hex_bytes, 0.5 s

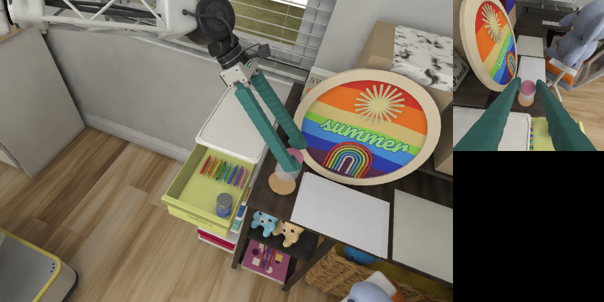R 232 611 487, 61 75 -26, -39 0 -92, 59. Camera 774, 5 78 62, 100 -7 0

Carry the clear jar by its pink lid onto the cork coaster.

66F7FB9C6800800800C09
